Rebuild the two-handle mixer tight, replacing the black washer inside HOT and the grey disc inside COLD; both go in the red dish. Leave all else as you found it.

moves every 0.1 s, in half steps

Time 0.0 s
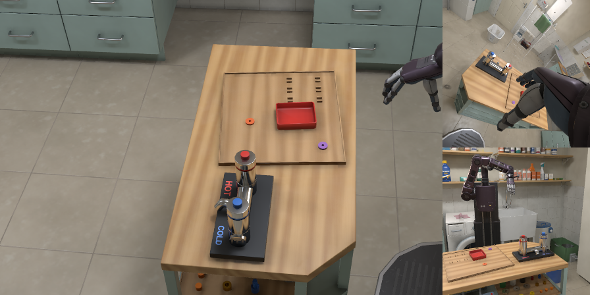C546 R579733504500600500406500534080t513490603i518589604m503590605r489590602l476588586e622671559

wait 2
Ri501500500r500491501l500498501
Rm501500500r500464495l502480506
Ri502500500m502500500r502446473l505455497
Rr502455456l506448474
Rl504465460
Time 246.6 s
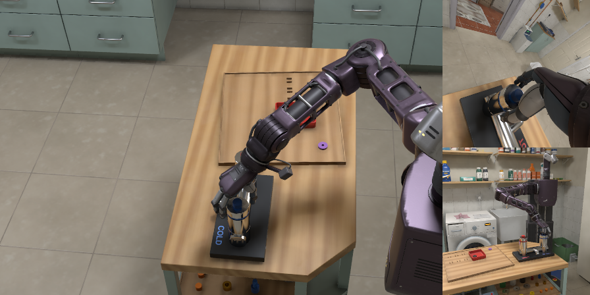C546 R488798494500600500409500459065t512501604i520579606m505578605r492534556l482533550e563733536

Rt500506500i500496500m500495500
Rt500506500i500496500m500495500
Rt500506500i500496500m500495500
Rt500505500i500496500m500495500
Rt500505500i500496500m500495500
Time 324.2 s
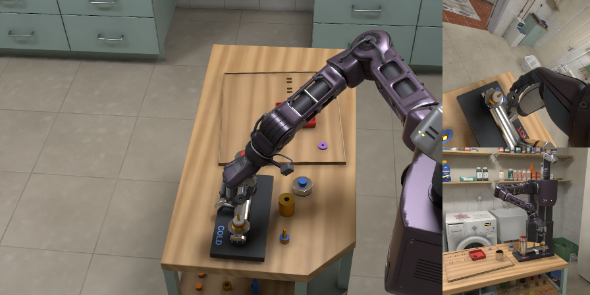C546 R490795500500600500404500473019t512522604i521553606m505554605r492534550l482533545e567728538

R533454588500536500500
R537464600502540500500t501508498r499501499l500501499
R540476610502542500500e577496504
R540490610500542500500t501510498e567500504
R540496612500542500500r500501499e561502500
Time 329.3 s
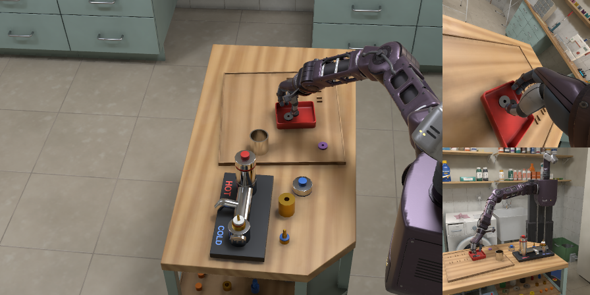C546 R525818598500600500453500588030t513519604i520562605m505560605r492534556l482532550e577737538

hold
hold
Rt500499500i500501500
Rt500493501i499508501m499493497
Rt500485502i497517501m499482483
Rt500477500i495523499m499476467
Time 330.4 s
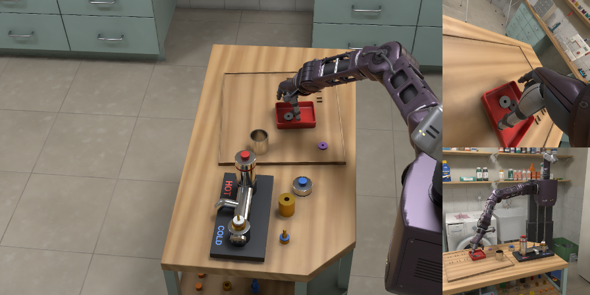C546 R525818598500600500453500588060t513490603i513589604m505536563r492534556l482532550e577737538

R516500480500508500500t500507500i499491501
R533502459500516500500t500513496i499488497
R553500439500524500500t500516489i500489494
R563500425500532500500t500513487i500488486
R568500419500536502500t501511490i501490489
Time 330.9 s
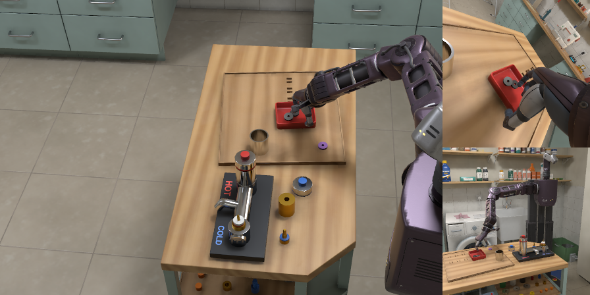C546 R535819586500600500470500595033t513508593i513571595m505536563r492534556l482532550e589734539

R564502419500534502500t500504495i501491493
R556506430500530500500t500503498i500497498
R546512446498524498500t500502500
R528522464498518498500t500505499i500497499m500500498r500500499l500501499
R516530480498514500500t500501500i500499500m500500499r499500500l500501500
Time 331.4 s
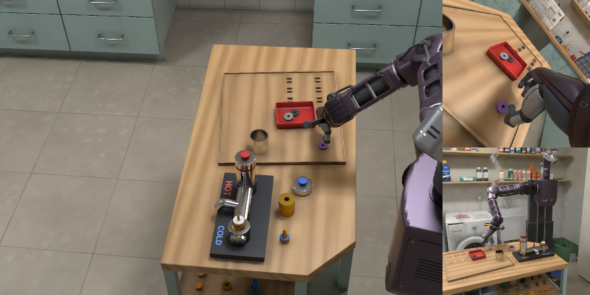C546 R546822573500600500491500600023t513515590i513565591m505536562r492534555l482533549e599733538

R505522491500508500500t500502500i501496500m500500499r500500499l500500499
Rt500499501i500500501m500500501r500500501l500500501
hold
Rt500499500
hold
R499500494
R498502484
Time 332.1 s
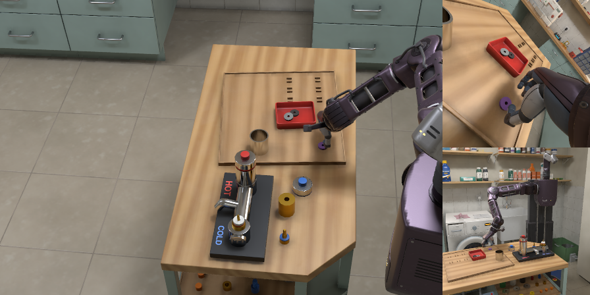C546 R547824572500600500493500600023t513514591i513564592m505536562r492534556l482533550e597734538

R500508482
R500518486
R501526494
R500528498
R498522498
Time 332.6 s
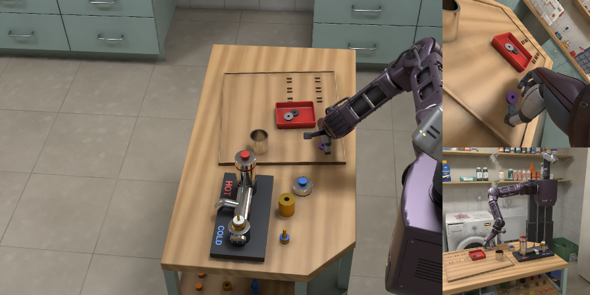C546 R547829570500600500493500600024t513514590i513564592m505536562r492534556l482533550e595736538

hold
hold
Ri500501500
hold
Rt501505500i501495500
hold
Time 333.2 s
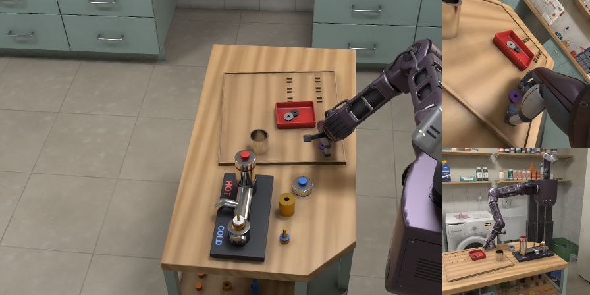C546 R547830570500600500493500600021t514516591i514563591m505536562r492534556l482533550e594736538

hold
Ri500495500
Ri500495500
Rt500502500i500495500
Rt500503500i500495500
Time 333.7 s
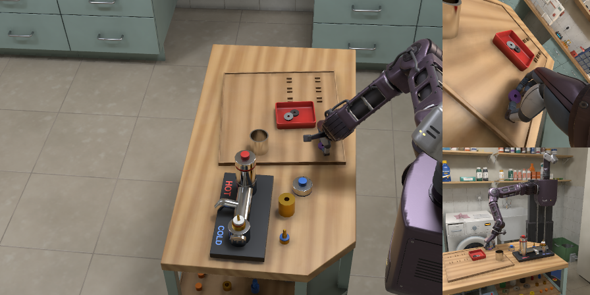C546 R547830570500600500493500600013t514520591i514555592m505536562r492534556l482533550e594736538

Rt500504500i500495500
Rt500500499i500499500
R499500496t500502499i500497499m500500499r500500499l500500499
R499498496t500504498i501496497m500500497r500500497l501500498
R500492498
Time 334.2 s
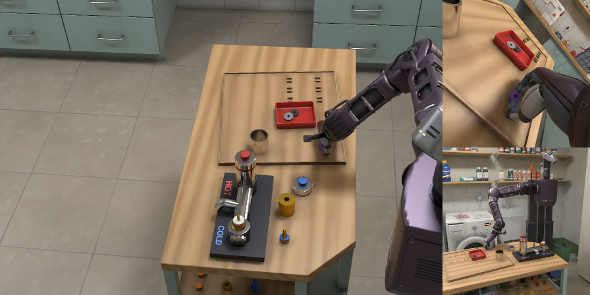C546 R547830569500600500493500600011t514522590i515554591m505536561r492534554l482533549e594736538

R500484498t500505499i501494498m500500497l501500498
R498478498500498500500m500500497r500500498l500500498
R495472495500494500500r500500498
R490466485500484500500m500500497r500500498l500500498
R480462472500474500500
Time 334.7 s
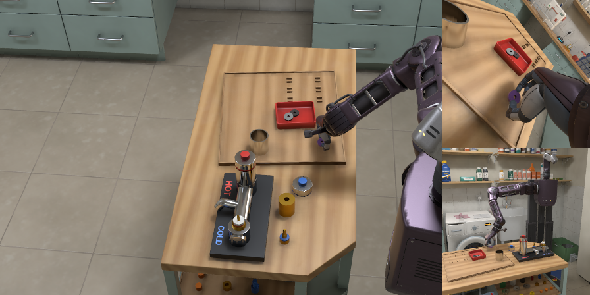C546 R545824568500600500486500599011t514522591i515554592m505536556r492533551l482533546e598734538

R466454456500464500500t501505497m500500497r500500498l500501498
R454446439500456500500
R444438426500448500500
R442436421500444500500m500501498r500501498l500501498
R437434417500440500500
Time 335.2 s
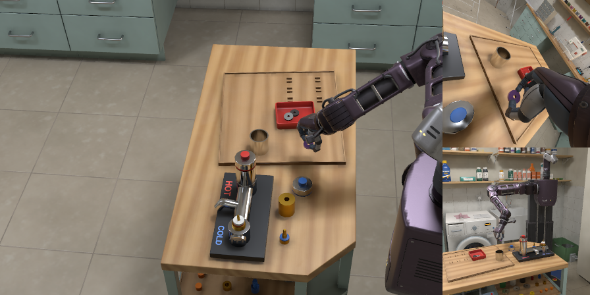C546 R533810552500600500447500585011t515522591i515554592m505537553r492534549l482534544e603731537

R437434419500440500500
R437432417500440500500
R437434417498440500500t499504497r500501499
R437440417498440500500
R435446414500438500500
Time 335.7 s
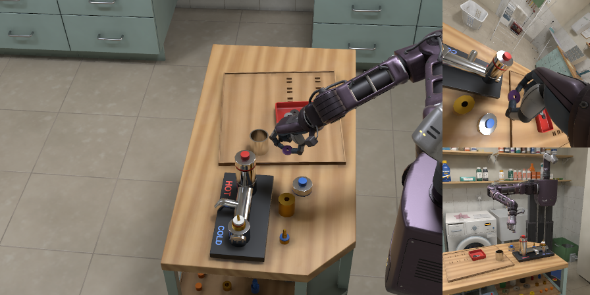C546 R518794532500600500412500548011t515522591i515554592m505537553r492535548l482535543e602729537

R430462408500438500500
R425480405500440500500
R425504405500440500500e408490510
R427520404500440500500e400486505
R430534410500440500500
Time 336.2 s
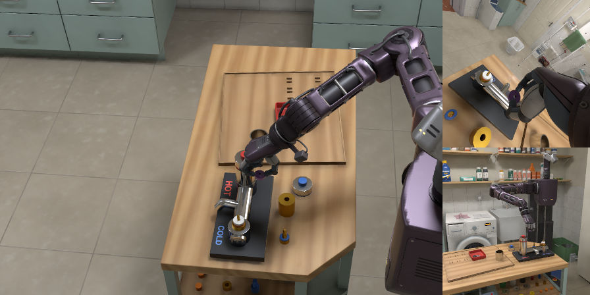C546 R501792512500600501400500503011t515522591i515554592m505537553r492535547l482535543e582728539

R437546413498444500500
R446544426498452500500
R458538443500460500500
R473530461500470500500
R485526476500480502500
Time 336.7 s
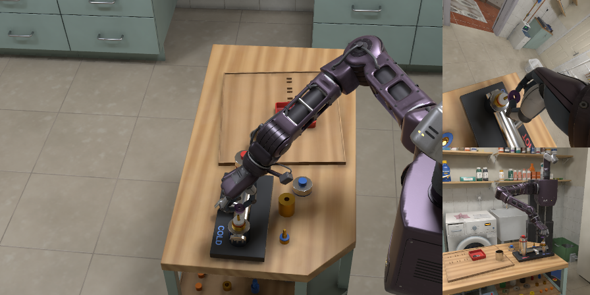C546 R488802495500600500407500462011t515522591i515554592m505537553r492535547l482535543e562731536

R495516489
R499506496500496500500
hold
R500498498500500500500
hold
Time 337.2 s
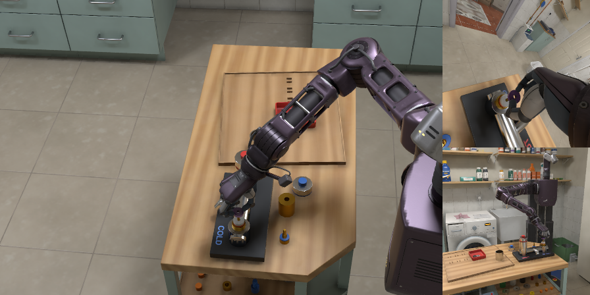C546 R488804494500600500409500459011t515522591i515554592m505537553r492535547l482535543e560731536

hold
R500502498501500492500
R498504498500500484500
R498506496500500484500
R498508496501500490500
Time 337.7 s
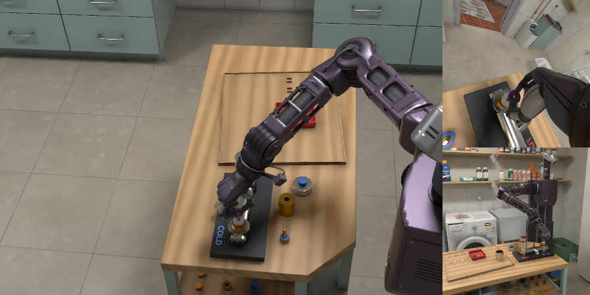C546 R488805494509600500409508459011t515522591i515554592m505537553r492535547l482535543e557730535

R500508498501500496500
R502508498
R502512498
R502514498e494504497
R500518498e496502499
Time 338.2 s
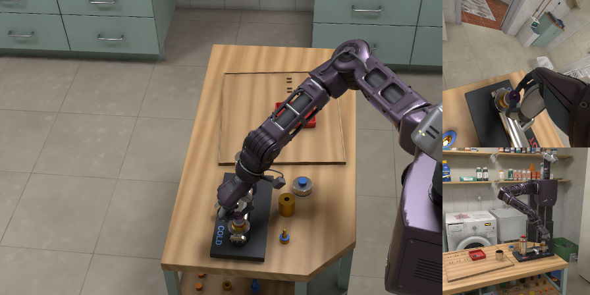C546 R488808494510600500409509459011t515522591i515554592m505537553r492535547l482535543e555731534

R500516498
R500512498
hold
hold
hold
Rt499502499i500496498
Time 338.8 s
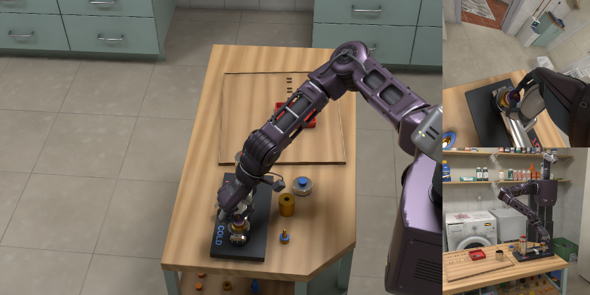C546 R488810494510600500409509460011t515522591i515554592m505537553r492535547l482535543e554732534

Rt500501500i500499500
Rt500498500i500502500
Rt500495500i500505500
Rt499490499i499512499m500499502r500500501l500500501
Rt499493500i499510499m500500505l501498502
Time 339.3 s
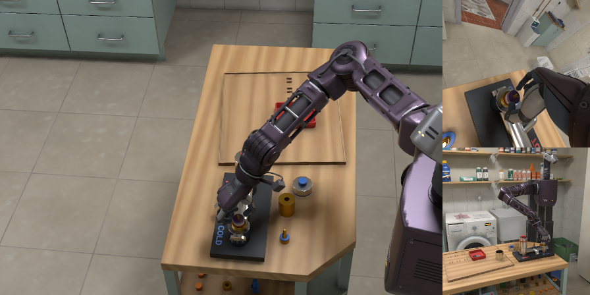C546 R487810494510600500409509460021t514515591i514562592m505537553r492535548l482535543e554732534

Ri499506499m500500505r500499505l500498504
Rt499500500m500500505r500499504l500499503
R502490498m500500505l500500502
R502472498i500499500r500500502l500500501
R502456498m500500503l500500501
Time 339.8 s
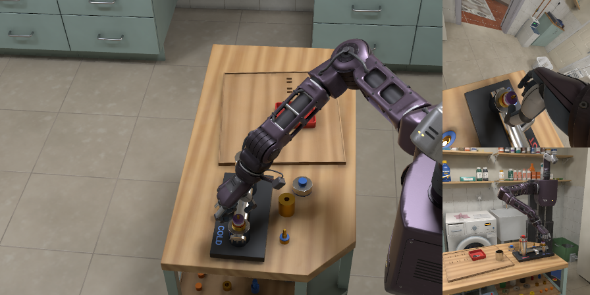C546 R487807494510600500409509460024t513514591i513565591m505537561r492534553l482533547e555731534

R502452498r500500502l500500501
R501462496l500500501
Rr500500502l501500503
hold
R500498498l500500501
hold
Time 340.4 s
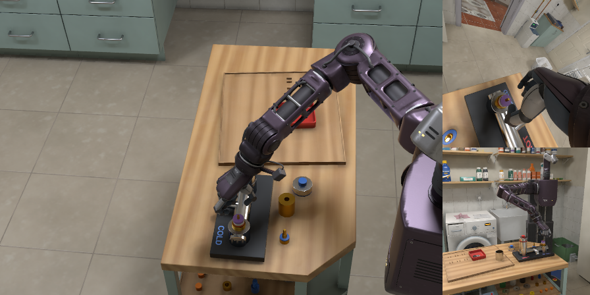C546 R488801494510600500409509460024t513514591i513564591m505537562r492534555l482533550e557728535

hold
Rt501498503i500503505m500500504
Rt501492509i501511511m499504519
Rt501484513i502519513m499521536
Rt501479510i504520508m500541537l501500501
Rt499483504i505511503m501544525
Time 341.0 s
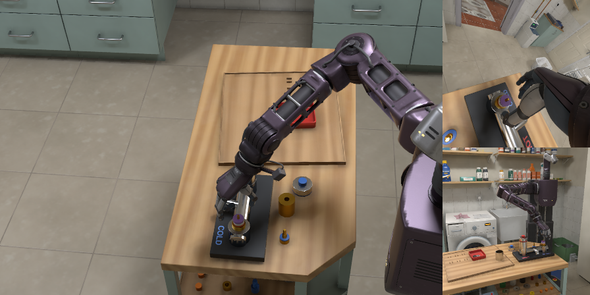C546 R488801494510600500409509460056t514499604i515584605m504553597r492534555l482533550e557728535

Ri505505500m501533508
Rm501519501
hold
hold
hold
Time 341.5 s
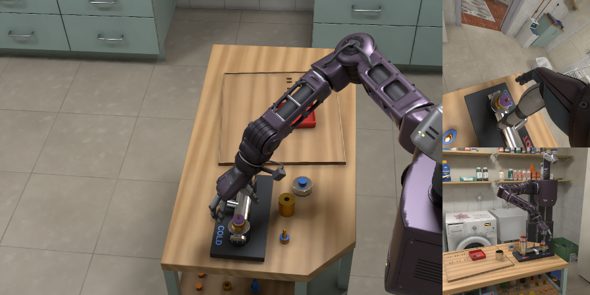C546 R488801494510600500409509460080t513490603i520587605m505589605r492534555l483533550e557728535

R510492499500490500500t500509501i500495500m500494500
R522484497498480502500t500516501i500488500m500488500
R538486497499472504500m500488500
R552494495499468504500t499512500m500488500
R558502497499464504500t499506500i500492499m500488500
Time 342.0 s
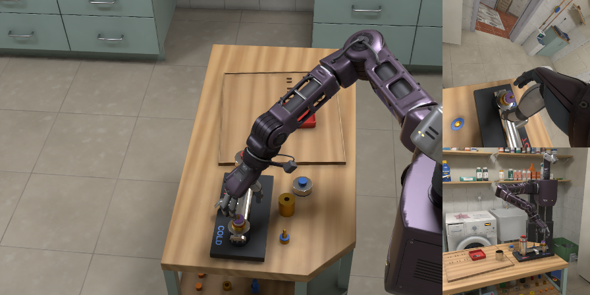C546 R494799494507600501417507445057t513506605i520575605m505577605r492534555l483533550e563727537

R560506496497462504500t500507500i500495500m500489500e546502512
R558512497497460506500t500505500i500494500m500495500
R556518497499460506500t501500500i500498500
R552530497499462504500t500504499i500497500m500498499l500500499
R546538496499462504500t500501500i500497500m500498500
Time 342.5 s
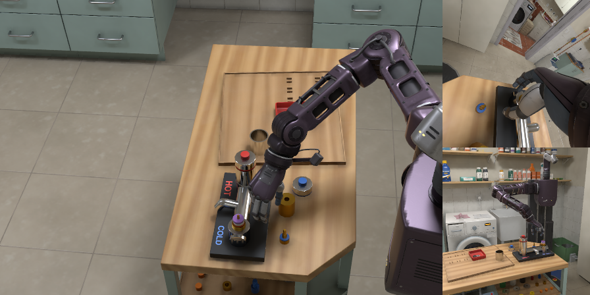C546 R508802494502600501439502421044t513511604i520568605m505567605r492534555l483533550e573729539

R536546497499468504500t500504500i500498500m500497500
R528550498499474504500t500499500i501500500m500500501
R520546499500486502500t500499500i500499500
R516538498t500499500m500501500l500500501
R510522497
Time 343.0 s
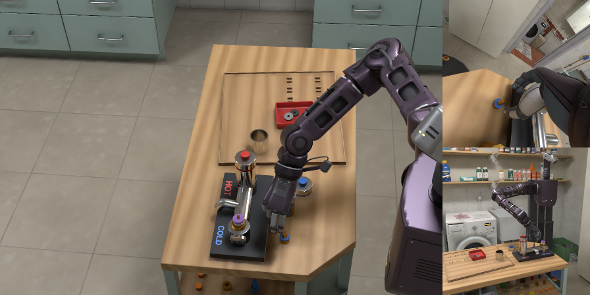C546 R515814494500600500455500411040t513513604i520566605m505566606r492534555l482533550e574735538

hold
hold
hold
R498516498
R498534500
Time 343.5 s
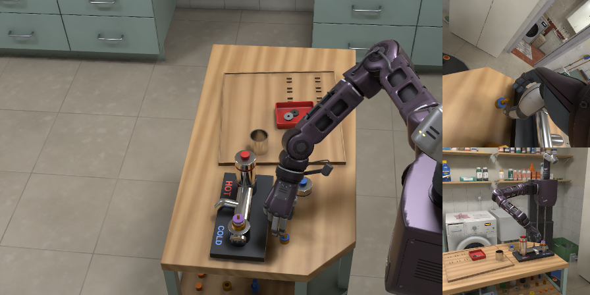C546 R515817494500600500454500411040t513513604i520566605m505566605r492534555l482533550e574736538

R498546500e481518494
R500548498
R500544498
R502536498
R500520498
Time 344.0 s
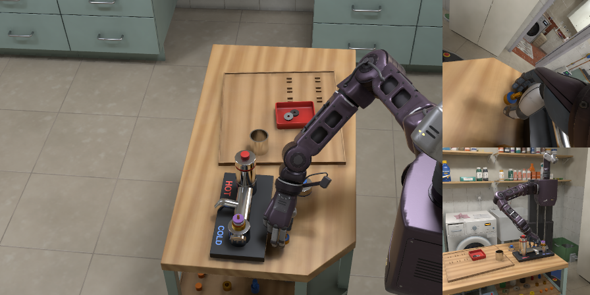C546 R515827494500600500454500411040t513513604i520566605m505566605r492534555l482533550e570741537

hold
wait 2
Rt500505500i500495500m500495500
hold
R502500498i500495500m500495500
Rt500504500i500495500m500495500
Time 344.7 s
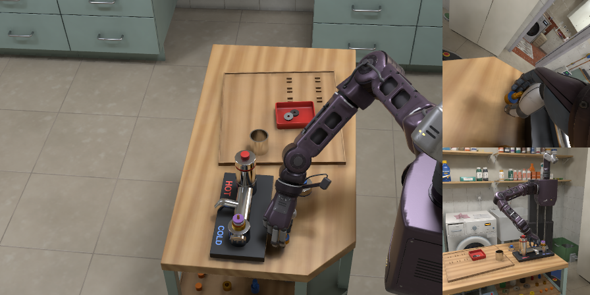C546 R515828494500600500454500411031t513517604i520561605m505561605r492534555l482533550e569742537

Rt500504500i500495500m500495500
Ri500495500m500495500
Rt500504500i500495500m500495500
Rt500504500i500495500m500495500
Rt500504500i500495500m500494500
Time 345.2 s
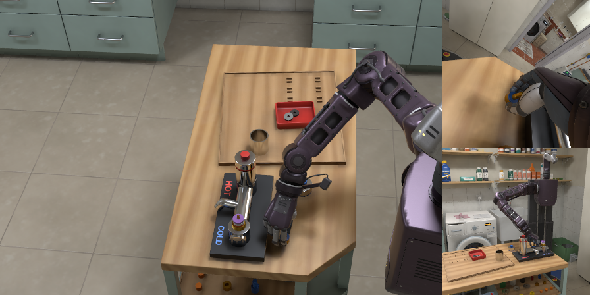C546 R515828494500600500454500411020t513522605i520554605m505554606r492534555l482533550e569742537

Rt499500500i500499500m500497500
Rt500505499i500499500m500498499l500500499
Rt500510497i499497499m500497498r500500498l500500498
Rt501514496i499495498m500496497
Rt501512497m499495498r500500497l501500498
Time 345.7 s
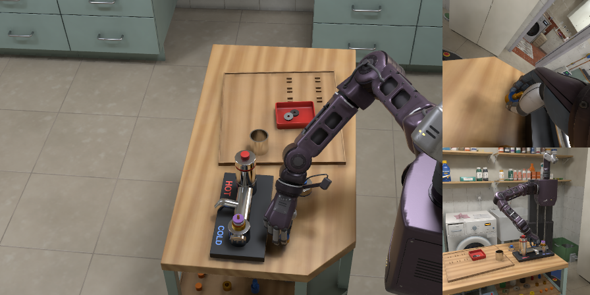C546 R515828494500600500454500411017t513523604i520553606m506553606r492534554l482533549e569742537

R500490498t501512497i499493498m499493497l501500498
R500478498r499500498
R500462498r499500498l500500498
R496446497r500500498l500500498
R492432497
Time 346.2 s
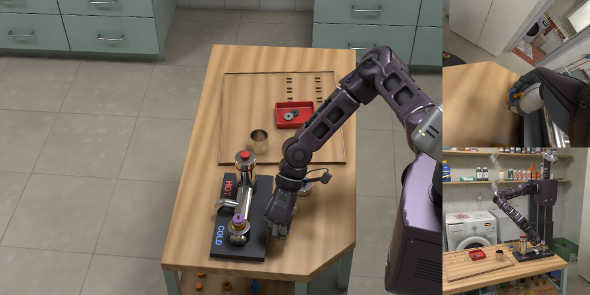C546 R515823494500600500454500411016t513524604i520552605m505553605r491534551l483533547e571738538

R484422498r500500498l500500498e511464507
R480424499500506500500e509466505
R477432497500516500500e511468505
R475444497500526500500t500512497r500501498l500501499e508474503
R469452498500534500500e502476502
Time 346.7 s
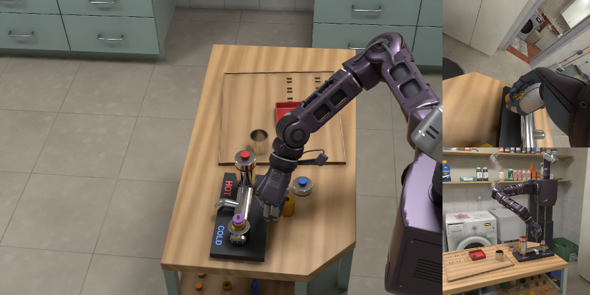C546 R510804494500600500446500416016t513524604i520552605m505553605r492534549l482533544e574730539

R462462499500538500500e490478499
R453472498500538500500
R447484499500538500500
R443494497500538500500
R443498497500538500500
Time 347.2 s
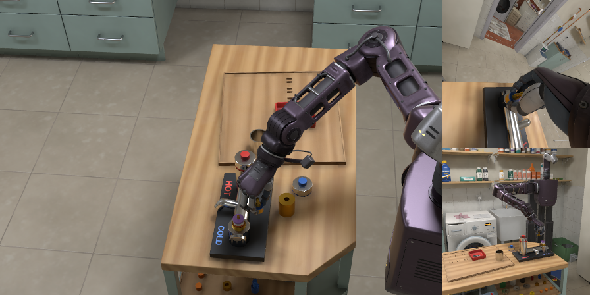C546 R498798494500600500422500437016t513523604i520552605m505553605r492535548l482534544e568727538

R445498497500536500500
R455502498498534500500
R469508498500528500500
R484510498500518500500
R492506499
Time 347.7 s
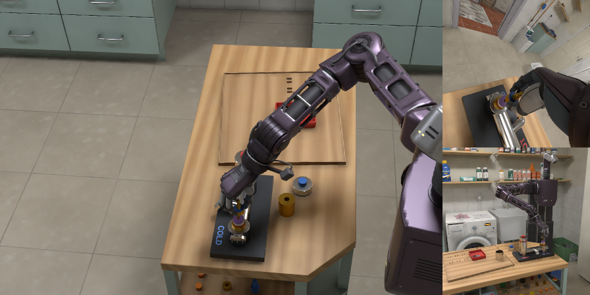C546 R488799494501600500409501458016t513523604i520552605m505553605r492535548l482534544e561728536

R498502498500502502500
hold
hold
R501500496
R501502494
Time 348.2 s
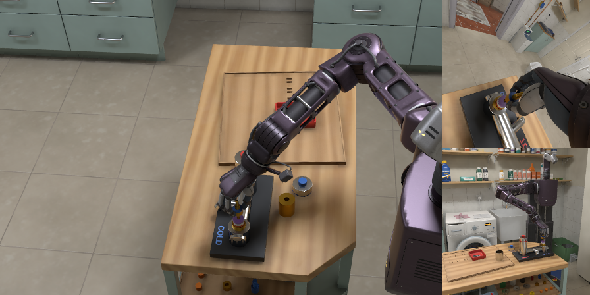C546 R488800494500600500409500459016t513523604i520552605m505553605r492535548l482534544e561729536

R501504494
R501506496
R502508498
R502508498
R502508498
